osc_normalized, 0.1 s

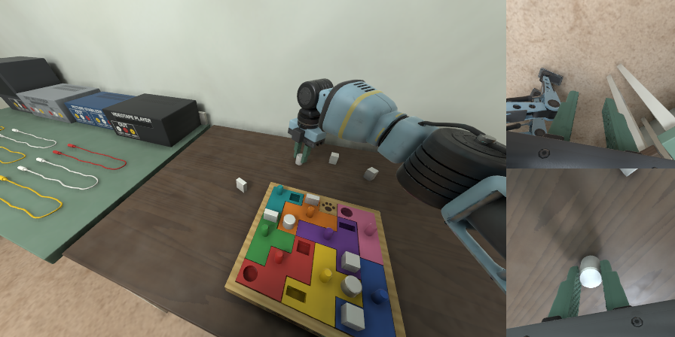R 703 -192 29, 1 0 -100, -86 -50 -1, 24. L 171 503 113, 0 -1 -100, 96 26 0, 31. Base. Head -3 40. Camera 240 -4 378, 76 -4 -65, -5 -100 0

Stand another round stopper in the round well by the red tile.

[-0.006, 0.006, 0.075, 0.000, 0.000, 0.000, 0.99, 0.000, 0.000, 0.000, 0.000, 0.000, 0.000, 0.44, 0.000, 0.000, 0.000, 0.000, 0.000]
